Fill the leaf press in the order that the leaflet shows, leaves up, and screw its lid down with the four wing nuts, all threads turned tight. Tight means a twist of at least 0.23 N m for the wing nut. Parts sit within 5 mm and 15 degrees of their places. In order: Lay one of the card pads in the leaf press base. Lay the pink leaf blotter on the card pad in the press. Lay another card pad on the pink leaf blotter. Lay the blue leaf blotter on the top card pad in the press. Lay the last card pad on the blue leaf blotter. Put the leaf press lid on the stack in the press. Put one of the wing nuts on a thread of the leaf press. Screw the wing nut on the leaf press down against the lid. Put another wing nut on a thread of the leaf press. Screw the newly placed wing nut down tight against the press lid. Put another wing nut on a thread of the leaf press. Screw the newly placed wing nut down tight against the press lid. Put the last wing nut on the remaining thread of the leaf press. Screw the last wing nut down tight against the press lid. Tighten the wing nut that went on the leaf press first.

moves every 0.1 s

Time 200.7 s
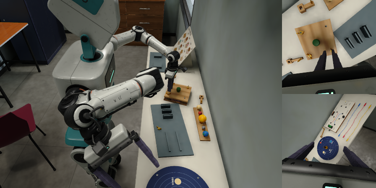C541 R499643324554582480418545465128e510605393 L553722518501600500455501411023e497639566

L484501452499504500500
L484502452499503501500e518502483
L484502452500503501500
L485502452500504500500
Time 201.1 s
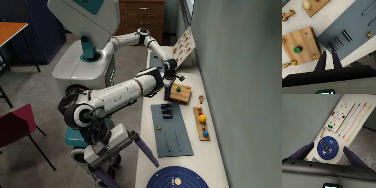C541 R500643324554582480418545465128e510605393 L545723494501600500450501413023e505641558

L484504453500504500500
L484505453499504500500
L484505453499503500500
L484506453500503501500
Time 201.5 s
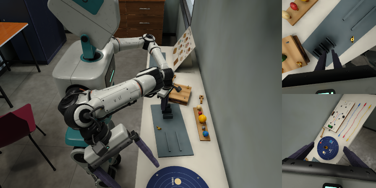C541 R499643324554582480418545465128e510605393 L538725473500600500445500416023e513644546

L485507453500504501500e518506463
L485507453500504500500
L485507453499503500500
L486508459499503500500
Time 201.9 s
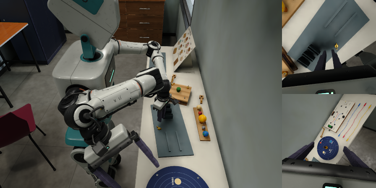C541 R499643324554582480418545465128e510604393 L532728455500600501441500419023e520648528

L489506468
L493504480500501500500
L497502491500501500500
hold
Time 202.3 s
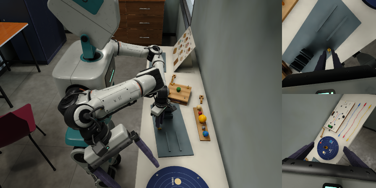C541 R499643324554582480418545465128e510604393 L529730445500600501439501420023e522650519

hold
L501508499499500500500
L501516497
L500520498
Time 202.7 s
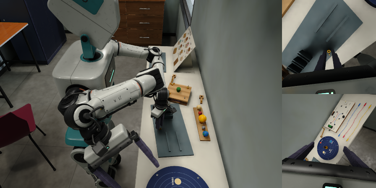C541 R500643324554582480418545465128e510604393 L529735445500600500439500421023e522652518

L500518499
L500511500
hold
L500501500
hold
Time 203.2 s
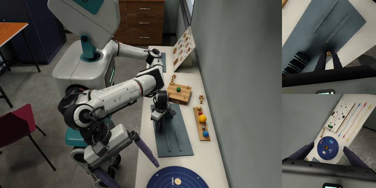C541 R499643324554582480418545465128e510604393 L529739445500600500439500421023e521654518

hold
hold
L500500500500499500477
hold
hold
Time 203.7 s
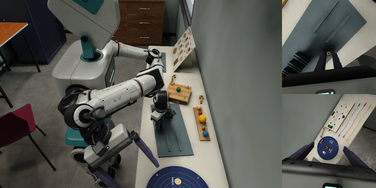C541 R499643324554582480418545465128e510604393 L529739445500600500440500420023e521655518

hold
hold
hold
L500495500
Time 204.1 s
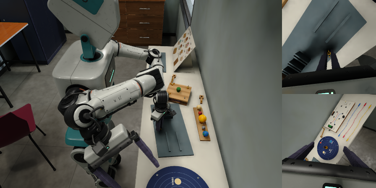C541 R499643324554582480418545465128e510604393 L529739445500600500440500420015e521655518

L500486500
L504480505500495500500
L511479513500485500500
L519481521500473500500
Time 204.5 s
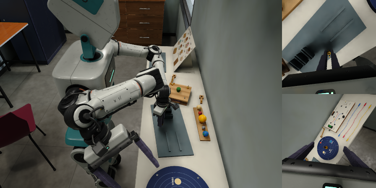C541 R499643324554582480418546465128e510604393 L531731447500600500449500414015e521651521

L526484530500462500500
L531487535500455500500
L532488537501453500500e494491525
L532489537501453500500
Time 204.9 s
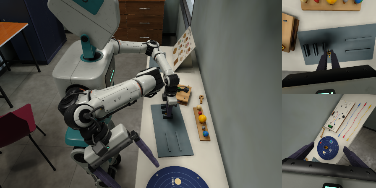C541 R500643324554582480418546465128e510604393 L546724464500600500520500402015e519648532

L532491536500453500500
L532492537500453500500
L533494538501453500500
L533495537501453500500
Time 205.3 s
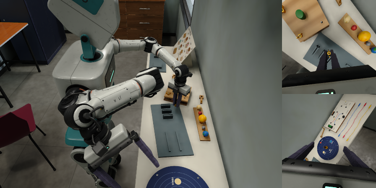C541 R499643324554582480418546465128e510604393 L560721480499600500580500440015e516646540

L532496536500452499500
L532497537500452499500
L533498537500453500500
L529500533501458500500
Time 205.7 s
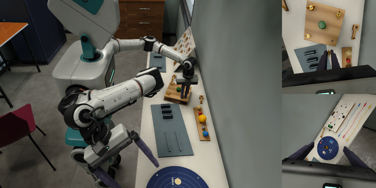C541 R499643324554582480418546465128e510604393 L574720497499600499600501508015e515646542

L523501526501467499500
L514501516501479499500
L506500507501491500500
hold
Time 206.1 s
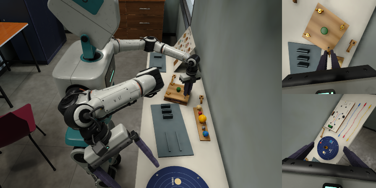C541 R499643324554582480418545465128e510605393 L580720502499600500594500534015e516646541

hold
hold
hold
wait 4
L498506503
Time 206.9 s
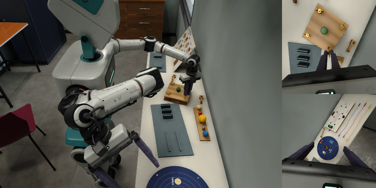C541 R499643324554582480418545465128e510605393 L579720502500600500594500534015e516646541

L496511506
L496513506499500499500
L497512504
L499508502500500500500
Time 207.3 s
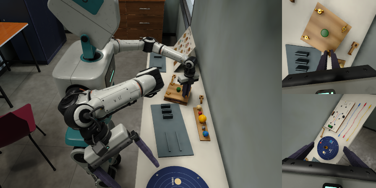C541 R499643324554582480418545465128e510605393 L578726505500600500594500534015e514648544

L500505501
L500504500
L500504500
L500504500
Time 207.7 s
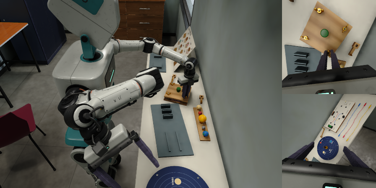C541 R499643324554582480418546465128e510605393 L578727505500600500594500534015e514649543

L500505500
L500506500
hold
hold
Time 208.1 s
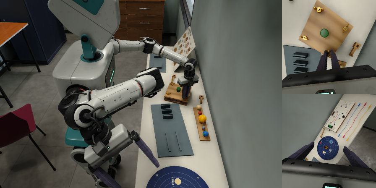C541 R500643324554582480418545465128e510605393 L578729505500600500594500534015e514650543

hold
hold
hold
L500503500
L500505500500502500500
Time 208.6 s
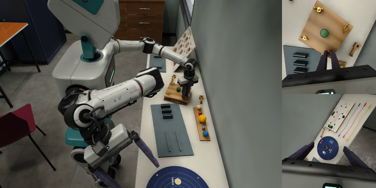C541 R499643324554582480418545465128e510605393 L578729505500600500594500533015e514650543

L500504500500514500500
L500503500500527500500
L500503500500540500500
L500503500500550500500
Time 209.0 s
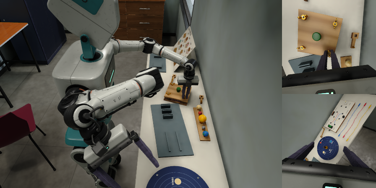C541 R499643324554582480418546465128e510605393 L578729505500600500599500487015e514650543

L500503500500554500500e502494500
L500503500500555500500
L500503500500555500500
L500503500500554500500
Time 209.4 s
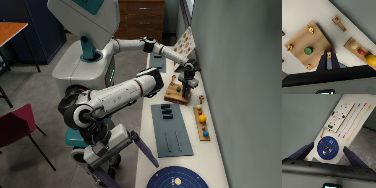C541 R499643324554582480418546465128e510605393 L578729505500600500566500425015e514648543

L500503500500554500500
L500503500500555500500
L500503500500555500500
L500503500500554500500
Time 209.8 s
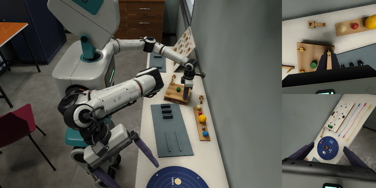C541 R499643324554582480418546465128e510605393 L578729505500600500480500402015e515647542

L500503500500554500500
L500503501500555500500
L500503501500555500500
L500503501500554500500
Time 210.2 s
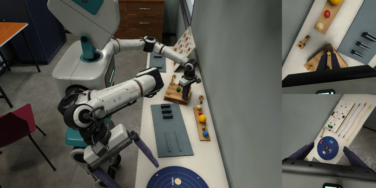C541 R499643324554582480418546465128e510605393 L578729505500600500415500447015e515647542

L500503501500554500500
L500503501500555500500
L500503501500555500500
L500503501500555500500
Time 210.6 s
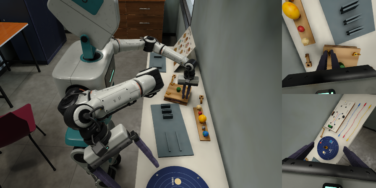C541 R499643324554582480418546465128e510605393 L578730505500600500404500526015e515646542

L500503501500554500500
L500503501500554500500
L500503501500555500500
L500503501500555500500
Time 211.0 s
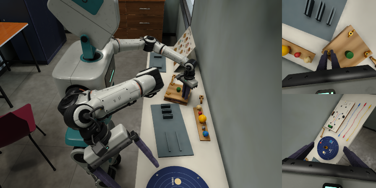C541 R499643324554582480418546465128e510605393 L578730505500600500445500583015e515646542

L500503501500554500500
L500503501500553500500
L501503501500546500500
L501503500500535500500
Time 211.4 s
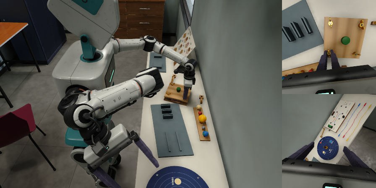C541 R499643324554582480418546465128e510605393 L578730505500600500524500597015e515646542

L500503500500520500500
hold
hold
L500503500500500500528
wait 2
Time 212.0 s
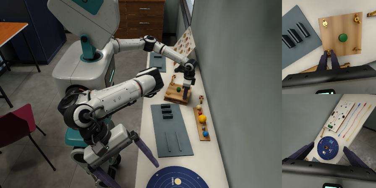C541 R499643324554582480418546465128e510605393 L578730505500600500534500594015e515646542

hold
hold
hold
L500500500500498500500
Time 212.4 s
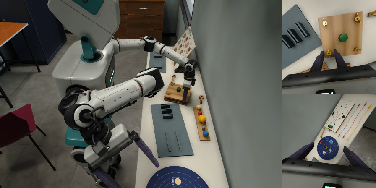C541 R500643324554582480418545465128e510605393 L578730505500600500534500594043e515646542

L500500500500487500500
L500499500500473500500
L500499500500459500500e499498501
L500499500500450500500
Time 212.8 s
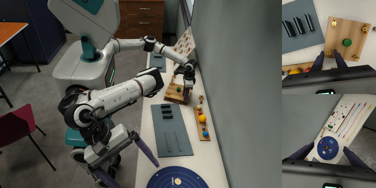C541 R500643324554582480418545465128e510604393 L578730505500600500496500600043e515646542

L500499500500447500500
L500499500500447500500
L500499500500446500500
L500499500500446500500
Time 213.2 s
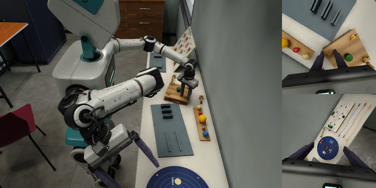C541 R500643324554582480418545465128e510604393 L578730505500600500432500574043e515646542

L500499500500446500500
L500499500500446500500
L500500500500446500500
L500500499500447500500e500499500
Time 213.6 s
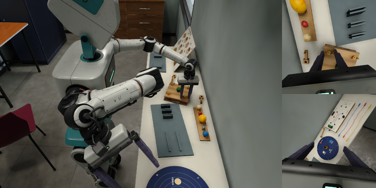C541 R499643324554582480418545465128e510604393 L578729505500600500401500490043e515647542

L500500499500447500500
L500500500500446500500
L500500500500446500500
L500500500500446500500
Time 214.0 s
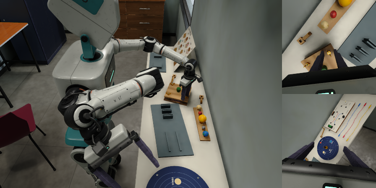C541 R499643324554582480418545465128e510604393 L578729505500600500439500421043e515647542

L500500500500446500500
L500501500500446500500
L500500500501446500500
L500500500501446500500
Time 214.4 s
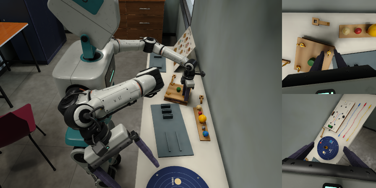C541 R499643324554582480418545465128e510604393 L578729505500600500517500401043e514648542

L500500500500447500500
L500500500500447500500e499500501
L500500500500446500500
L500500500500446500500
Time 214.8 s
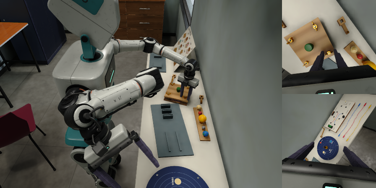C541 R499643324554582480418545465128e510605393 L578729505500600500584500445043e514648542

L500500500500446500500
L500500500500448500500
L500500500500455500500
L500500500500465500500
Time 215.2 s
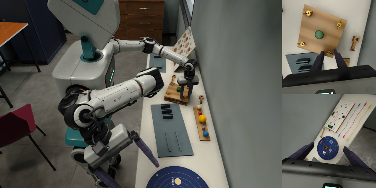C541 R499643324554582480418545465128e510605393 L578729505500600500599500511043e514649543

L500500500500481500500
hold
hold
L500500501500500500460
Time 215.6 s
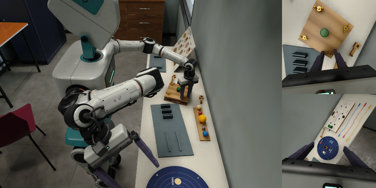C541 R499643324554582480418545465128e510605393 L578729505500600500594500534043e514650543

L500500500500500500460
L500500500500500500460
hold
hold
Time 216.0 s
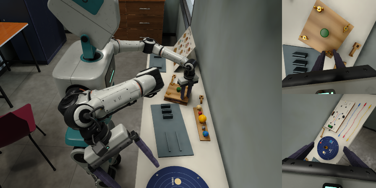C541 R499643324554582480418545465128e510605393 L578729505500600500594500535026e514650543

L500500500500500500474
hold
hold
L500500500500502500500
L500501500500514500500
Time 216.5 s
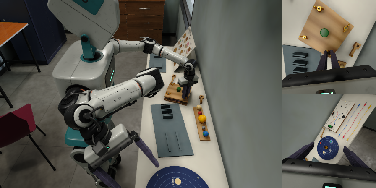C541 R500643324554582480418545465128e510605393 L578729505500600500594500534014e514650543

L500502500500528500500
L500502500501540500500
L500502501501549500500
L500502501500553500500
